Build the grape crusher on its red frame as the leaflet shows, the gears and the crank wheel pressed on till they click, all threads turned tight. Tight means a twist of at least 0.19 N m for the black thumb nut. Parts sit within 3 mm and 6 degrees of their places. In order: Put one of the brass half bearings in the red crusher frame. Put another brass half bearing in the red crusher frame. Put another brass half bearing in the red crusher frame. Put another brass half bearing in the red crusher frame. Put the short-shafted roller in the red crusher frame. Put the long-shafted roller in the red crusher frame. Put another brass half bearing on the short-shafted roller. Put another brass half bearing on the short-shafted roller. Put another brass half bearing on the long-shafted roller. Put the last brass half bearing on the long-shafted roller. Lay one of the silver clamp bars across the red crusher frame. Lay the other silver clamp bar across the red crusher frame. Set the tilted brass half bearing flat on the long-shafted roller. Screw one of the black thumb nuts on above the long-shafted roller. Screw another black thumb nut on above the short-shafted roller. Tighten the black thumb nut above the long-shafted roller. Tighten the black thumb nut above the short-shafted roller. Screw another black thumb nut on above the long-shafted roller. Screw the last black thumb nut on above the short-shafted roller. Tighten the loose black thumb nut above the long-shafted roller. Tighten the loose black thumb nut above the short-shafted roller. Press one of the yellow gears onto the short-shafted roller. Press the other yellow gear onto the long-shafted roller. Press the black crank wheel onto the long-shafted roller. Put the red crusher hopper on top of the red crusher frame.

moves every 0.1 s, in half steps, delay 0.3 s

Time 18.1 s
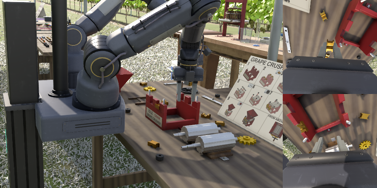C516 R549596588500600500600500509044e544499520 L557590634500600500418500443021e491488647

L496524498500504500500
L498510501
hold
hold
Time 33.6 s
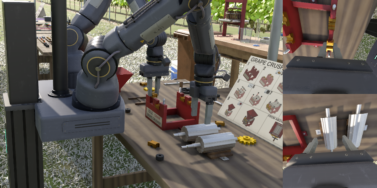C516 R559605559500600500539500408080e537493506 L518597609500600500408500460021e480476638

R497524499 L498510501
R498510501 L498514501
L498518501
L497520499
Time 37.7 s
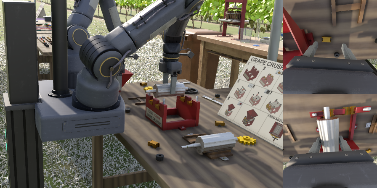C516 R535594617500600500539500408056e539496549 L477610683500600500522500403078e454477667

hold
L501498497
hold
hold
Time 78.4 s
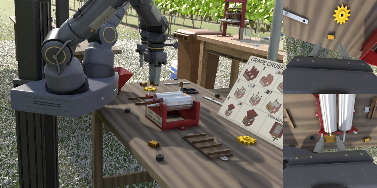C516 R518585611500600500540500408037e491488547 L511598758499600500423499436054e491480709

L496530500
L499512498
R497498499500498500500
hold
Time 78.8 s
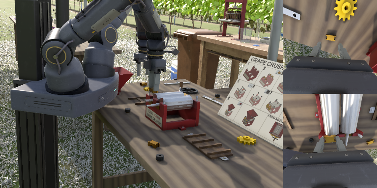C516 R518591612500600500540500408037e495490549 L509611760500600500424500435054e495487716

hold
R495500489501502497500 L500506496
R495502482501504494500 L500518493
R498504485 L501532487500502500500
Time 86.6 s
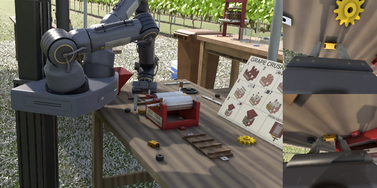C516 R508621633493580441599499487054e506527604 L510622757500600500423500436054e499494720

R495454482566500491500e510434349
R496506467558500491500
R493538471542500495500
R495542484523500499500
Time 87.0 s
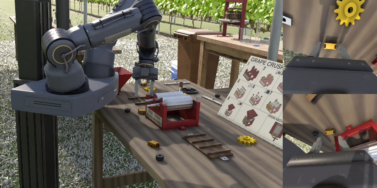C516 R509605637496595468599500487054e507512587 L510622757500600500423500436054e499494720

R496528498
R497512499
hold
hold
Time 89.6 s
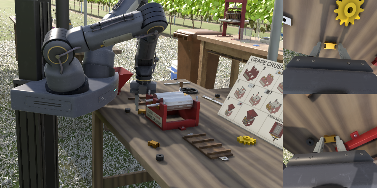C516 R508621632500600500600500491037e512517569 L510622757500600500423500436054e499494720

R497416499500530500500e480452480
R498394497500544500500e471440473
R500382493500556500500e462430470
R508382476500566500500
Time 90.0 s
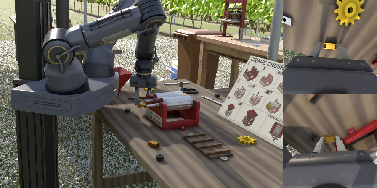C516 R508612632500600500598500482037e510512568 L510622757500600500423500436054e499494720

R518400453501570502500
R532436423501570502500
R540474403500564500500
R534512416500554500500
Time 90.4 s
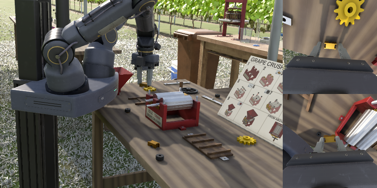C516 R510588629500600500581500442037e502497560 L510622757500600500423500436054e499494720

R522534441500544500500e496506472
R509538470499526498500e509514492
R502532492499510498500
R497518499
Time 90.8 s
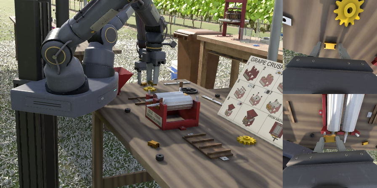C516 R517585611500600501547501412037e493489547 L510622757500600500423500436054e499494720

R497506499
hold
hold
R496502498
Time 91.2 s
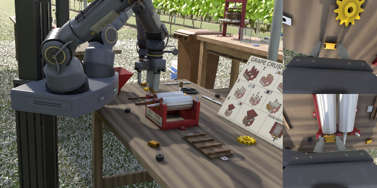C516 R518590609500600500539500408037e494492546 L510622757500600500423500436054e499495720

R496508498501502497500
R496514498
R497514499
R497512499
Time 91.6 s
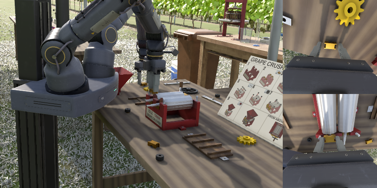C516 R518591609500600500539500408037e495492546 L510622757500600500423500436054e499494720

R497510499
R497508499
R499506498
R498506497
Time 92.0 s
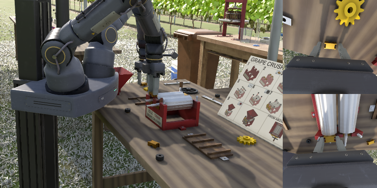C516 R518594609501600500539500408037e496493547 L510622757500600500423500436054e499494720

R498508497
R496510498
R499512498
hold
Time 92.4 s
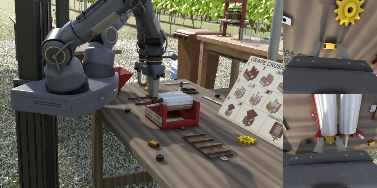C516 R518596609501600500539500408037e496493547 L510622757500600500423500436054e499494720

hold
R499500498501500497510 L497498499500500500460
R499500498500500500507 L497498499500500500460
R496500498500500500500 L499498498500500500460
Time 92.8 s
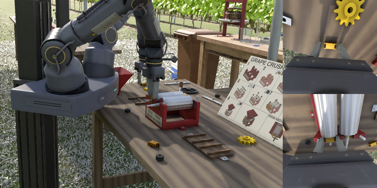C516 R518598609501600500539500408037e497494548 L510622757500600500423500436054e499494720

hold
L497498499500500500460
R497500499 L497498499500500500490
R497498499 L497496499500500500490
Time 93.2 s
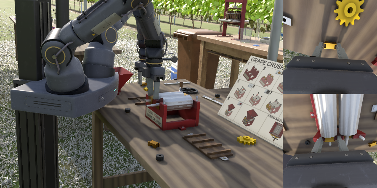C516 R518598609502600501539500408044e497494547 L510622757500600500423500436038e499495720

R497486499500498500500 L497482499500502500490
R497470495 L498464497
R498458471500494500500 L501444483500512500500
R497458440500488500500e463482445 L504432462500524500500
R497472402500484500500e451486420 L510438423500536500500
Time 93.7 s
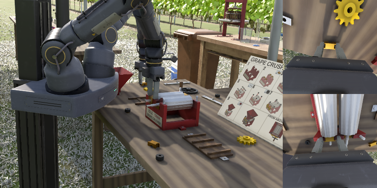C516 R518597609501600501540500408044e497494547 L510620757499600500423500436037e498494720

R500490377500484500500e442492413 L513454387500540500500
R500500362498484501500e434494414 L517464371500542500500
R500504358498482501500e428498420 L518470365499544498500
R497504362498482501500e427500430 L516472369499542498500
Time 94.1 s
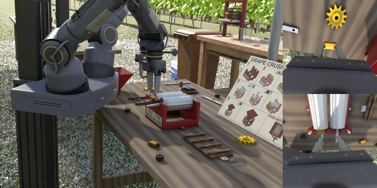C516 R518590597502600501546500411044e488490536 L511608748499600500414500450037e494482711

R498508363498482501500 L517470366498542501500
R499530375500480500500 L518470368498540501500
R499554391500480500500 L519470367500542500500
R500574436498484501500 L518470368499542498500
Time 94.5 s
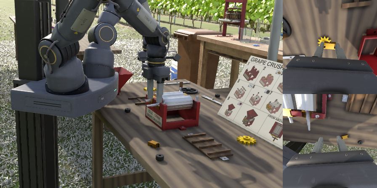C516 R518590566501600500558500418044e472489518 L515601719500600501402500480037e488472698

R500580478497488499500e535552477 L518472368497542499500
R498564501499492498500e535544487 L520472368498542501500
R497544502 L524472366498542501500
R498520501 L533474373498542501500
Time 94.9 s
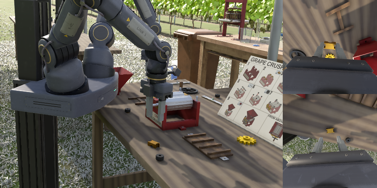C516 R518601544500600501568501427044e467495508 L519595690500600501401500512037e482467691

L545476374498542501500
L560480374497544499500e558512442
L568484383497542499500
L576484385499542498500
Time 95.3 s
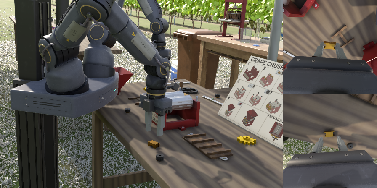C516 R518612544500600500571500429044e472501506 L525589662500600501409499542037e486466684

L578484391499540498500
L578486391500542500500
L574490396498540501500
L563506413497538499500
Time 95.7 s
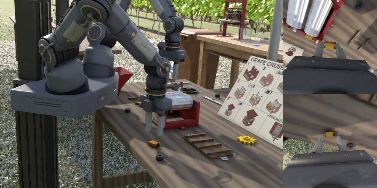C516 R518612544500600500571500429044e472501506 L539585636500600501428499569037e499470671

L544524439499532498500
L522534472499520498500
L506534494499510498500
L499522503
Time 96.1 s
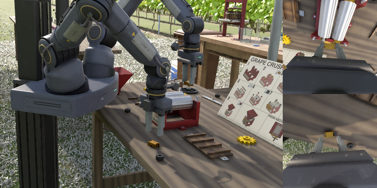C516 R518612544500600500571500429044e472501506 L555584613499600500452499588037e513479659

L498506504
hold
hold
hold
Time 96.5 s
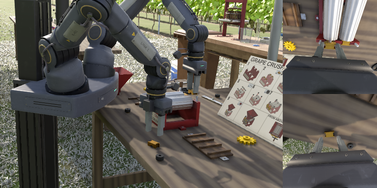C516 R518612544500600500571500429044e472501506 L558591609500600500461500592037e517483655

hold
R499498503
L498498504
hold
L497500502
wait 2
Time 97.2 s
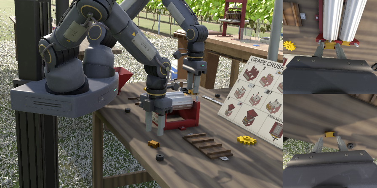C516 R518612544500600500571500429044e472501507 L558591609500600500461500592037e517483655

R498508501498500501510 L498502501
R499518503498498501500 L496506500498498501500
R498532504 L497512502
R497542502 L498514501
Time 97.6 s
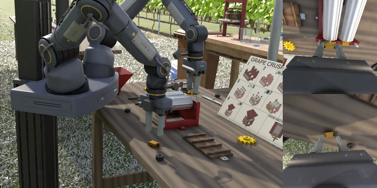C516 R518612544500600500571500429044e472501507 L558591609500600500461500592037e517483655

R498536501 L498514501
R500524500 L498518501
R500512500 L498522501
L497524502500500500500
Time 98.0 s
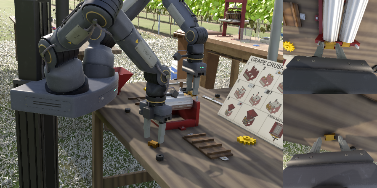C516 R517619544500600500571500430054e476505507 L558593609499600500460500592037e518484655

L497526502
L496528500
L494532502
L493534500
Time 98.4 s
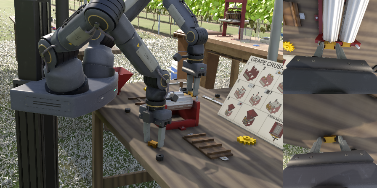C516 R518622544500600500571500430054e478508506 L558593609500600500460500592038e519484655

L493532500
L493530500
hold
hold
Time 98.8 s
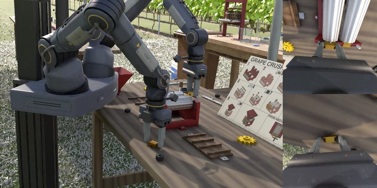C516 R518622544500600500571500430054e478508506 L558595609500600500460500592038e519485655

hold
R497496502
hold
R497496502
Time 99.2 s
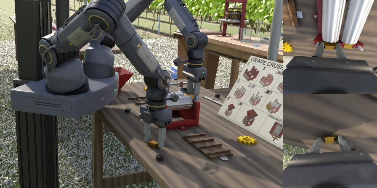C516 R518622544500600500571500430054e477508506 L559598610500600500460500592037e520486654

hold
hold
hold
R497500499500500500460 L489502498499500503510
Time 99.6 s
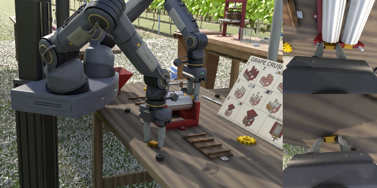C516 R518621544500600500571500430054e477507507 L559598610501600500460500592037e520486653

R497500499500500500460 L489502498499500503507
R498498501500500500460
R498498501
R498498501500500500460
hold
R498492501 L496492500
R498476501 L496478500498498501500
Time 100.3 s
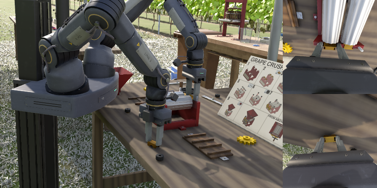C516 R517621544500600500571500430037e477507507 L558598610500600500460500592046e520486653

R500454507500502500500 L498464515500490500500
R501430521500508500500e477462508 L499458543500480500500
R503418550500514500500 L500468578500472500500
R508420587500520500500 L500490612500466500500
